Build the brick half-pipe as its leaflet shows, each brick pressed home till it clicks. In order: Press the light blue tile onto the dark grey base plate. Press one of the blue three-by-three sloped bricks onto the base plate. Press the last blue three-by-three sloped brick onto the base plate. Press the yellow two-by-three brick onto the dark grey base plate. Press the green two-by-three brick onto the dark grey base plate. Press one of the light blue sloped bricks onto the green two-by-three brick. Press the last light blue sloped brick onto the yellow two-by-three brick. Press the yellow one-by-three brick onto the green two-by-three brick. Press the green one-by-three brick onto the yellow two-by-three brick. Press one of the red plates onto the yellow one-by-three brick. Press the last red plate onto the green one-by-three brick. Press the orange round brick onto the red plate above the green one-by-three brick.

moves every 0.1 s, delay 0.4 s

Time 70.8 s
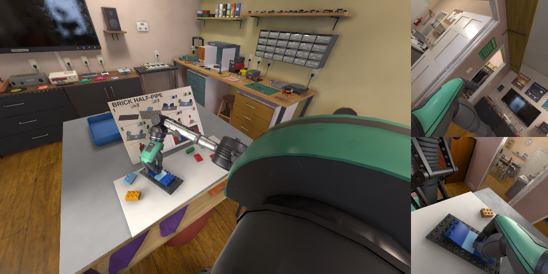C537 R453629353514599492447501415000t518541624i517551625m507544571r490540563l479539557e522579332 L381531181467502595592523531096t515512623i521394624m504394625r487393622l472396602e476600151 E449536

Rm500500497l500501498
R502517500r500501498l500501498
R501513500m500501498r500501498
R500507500l500501499
R500502500r500501499
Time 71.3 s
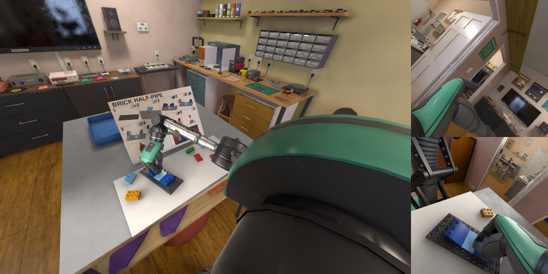C537 R453629353514599492447501415000t518541624i517550625m507544566r490540559l479540553e522579332 L381531181467502595592523531096t515512623i521394624m504394625r487393622l472396602e476600151 E449536

R500498500i503483493
R500495500t499511496i502489495m500499502r500500501l500499501
R500493499t499504499i501497499m500499506r500499506l501499502
R499489498500501500500t499493500i499510500m500497508r500497506l501498507
R498487497499503499500t499486500i498518501m500499508r500499508l501498505
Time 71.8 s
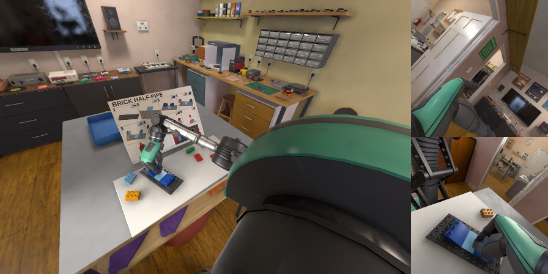C538 R453629352515599492447501415000t518541624i517550625m507545563r490542556l478542551e523579331 L381531181467502595592523531096t515512623i521394624m504394625r487393622l472396602e477600150 E449536

R495488494498508497500t499481501i498518500m499500506l500499503
R491492490497512496500t500480500i499519500m500500502l500500502
R489495486496515496500t500481500i499517499m500501502l500500502e504503498
R489497485496516496500t500485500i500515500m500501501
R490499486496516496500i500509500l500500501
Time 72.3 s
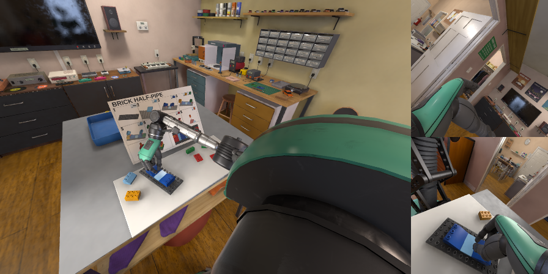C538 R453624351515598491445501416000t516536624i516558626m507542571r490539563l479540557e524579332 L381531181467502595592523531096t515512623i521394624m504394625r487393622l472396602e477600150 E449536

R489500486495516496500t500496500
R489500485494516496500
R489500485494516497500
R490501485495516498500
R490501486495516498500
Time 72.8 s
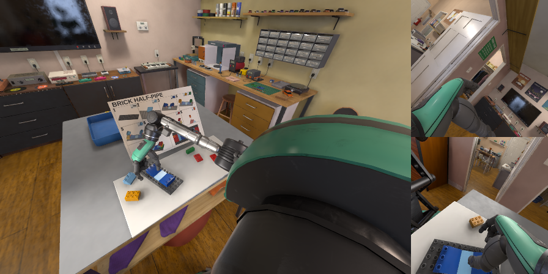C538 R448622344519596479425501434040t515509625i515584626m506544574r490540566l478539559e525581330 L381531181467502595592523531096t515512623i521394624m504394625r487393622l472396602e477600150 E449536

R490500486494516498500
R490501486494516498500
R490502486494516499500
R490502486494516499500
R492502488495513499500
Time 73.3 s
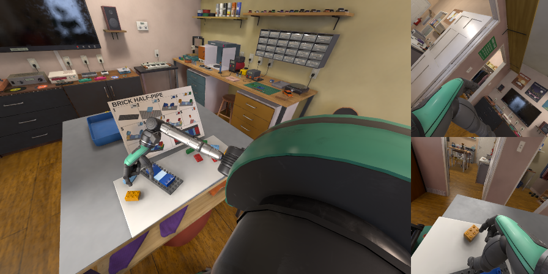C538 R442622335516592464408500460041t515508625i515585626m506544575r490540566l478539559e528586327 L381531181467502595592523531096t515512623i521394624m504394625r487393622l472396602e477600150 E449536

R495503491496509500500
R498503495498505500500
R499501499
hold
R500500500
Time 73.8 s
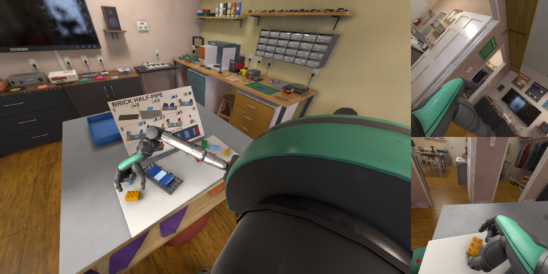C538 R436622327507587451401501488041t515508625i515585626m506544575r490540566l478539559e532591322 L381531181467502595592523531096t515512623i521394624m504394625r487393622l472396602e477600150 E449536

hold
hold
R501504501
R502509501
R502513501
R501513501t500503500i500498500
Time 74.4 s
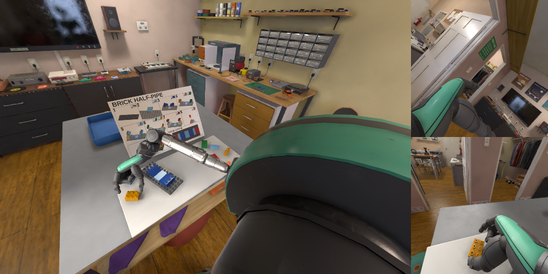C538 R436623326504586449400500492041t515508625i515585626m506544575r490540566l478539559e533592321 L381531181467502595592523531096t515512623i521394624m504394625r487393622l472396602e477600150 E449536

R501511500
R500508500t500510499i500491499m500500498r500500498l501500499
R500505500t500501500i500499500m500500499r499500500l501500501
R500502500t500508499i500492499m500500499r500500499l500500499
Rt500496500i500503500m500500501r500500501l500500501
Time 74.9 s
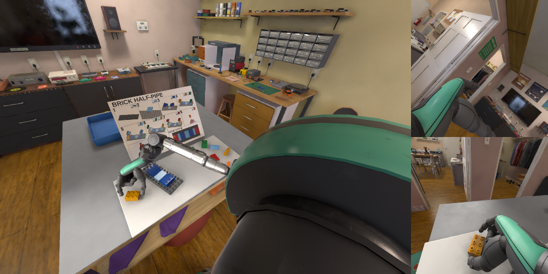C538 R436628327505586449400500492040t515509625i515585626m506544575r490540566l478539559e533592320 L381531181467502595592523531096t515512623i521394624m504394625r487393622l472396602e477600150 E449536

Rt500501500i500498500
R500500500t500502500i500497500
Rt501511499i501488499m500500498r500500499l500500499
Rt500501500i500499500m500499500r500500501l500499500
Rt500504500i500497500r499500500
Rt501511499i501489499m500500499r500500498l500500499
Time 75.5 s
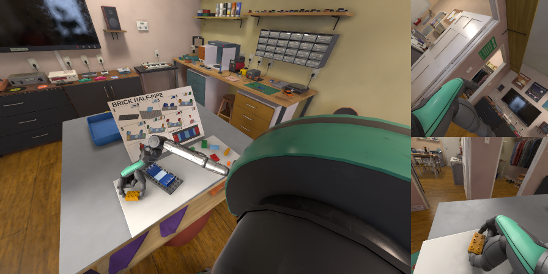C538 R436630327504586449400500492032t515514624i515579625m506544574r490540566l479539559e533593320 L381531181467502595592523531096t515512623i521394624m504394625r487393622l472396602e477600150 E449536

Rt501519496i502481496m500500497r500500497l501500497
Rt501520496i502480496r500500497l501501497
Rt501521495i502479495m500500497r500500497l501501497
Rt501521496m500500497r500500497
R500499500500501500500m500500497r500500497l500500498
R501493501500503500500m500500497r500500497l500500498
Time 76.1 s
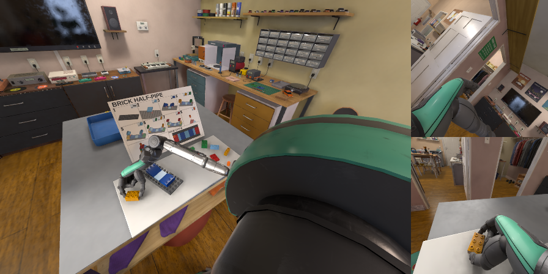C538 R436630327504586449400500492027t515518624i515575625m506543572r490540564l478539558e533593320 L381531181467502595592523531096t515512623i521394624m504394625r487393622l472396602e477600150 E449536

R501487503500505500500
R501485506500510500500m500500497r500501497l500501498
R502486509500516500500
R503488510500518500500
R503490510500519500500m500501498r500501499l500501499
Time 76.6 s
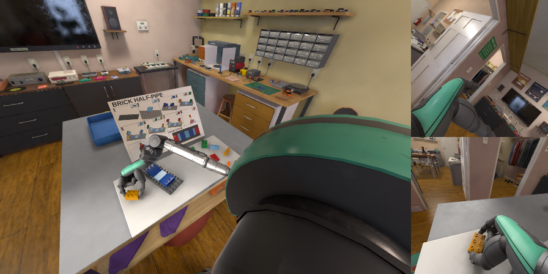C538 R437628327503586449400500495026t515518624i515575625m506543567r490540559l479540554e534593320 L381531181467502595592523531096t515512623i521394624m504394625r487393622l472396602e477600150 E449536

R502491510500519500500
R502491510500519500500
R502491510500519500500m500501499r499501499
R503492510500519500500
R503493509500518500500
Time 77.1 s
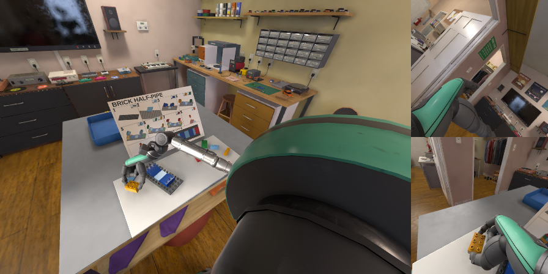C538 R437622332487586450403501526026t515518624i515575625m506544564r490541557l478541552e542593319 L381531181467502595592523531096t515512623i521394624m504394625r487393622l472396602e477600150 E449536

R502493509500518500500
R501492509500519500500
R502492509500519500500
R502493508500519500500
R502494508500519500500
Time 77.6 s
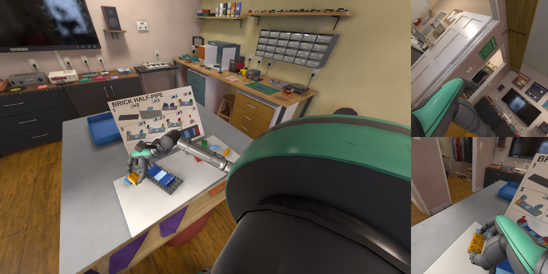C538 R438617338471586458419501558027t515518624i515575625m506545563r490542556l478542551e549594316 L381531181467502595592523531096t515512623i521394624m504394625r487393622l472396602e477600150 E449536

R501493509500519500500
R501494509500519500500
R501494509500519500500
R501494509500519500500
R501494508501518500500
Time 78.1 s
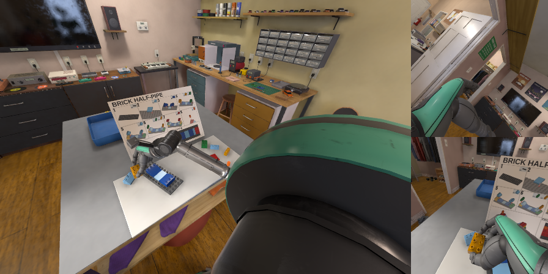C538 R438614343457586471445501583027t515518624i515575625m506545563r490542556l478542551e550598310 L381531181467502595592523531096t515512623i521394624m504394625r487393622l472396602e477600150 E449536

R501495508501518499500
R501495509500519499500
R500495509500519500500
R500496508500519500500
R500497509500519500500
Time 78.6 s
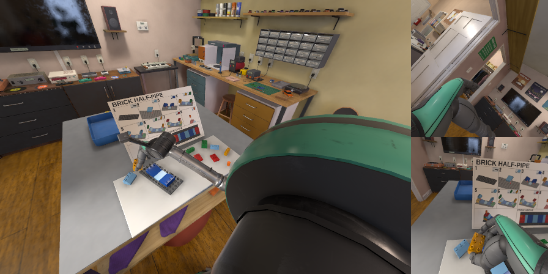C538 R439610349449585488478500597027t515518624i515575625m506545563r490542556l478542551e544602305 L381531181467502595592523531096t515512623i521394624m504394625r487393622l472396602e477600150 E449536

R500498509500519500500
R500499508500519499500
R501501509500519499500
R500504509501518500500e483498500
R500511508501518500500e488497504
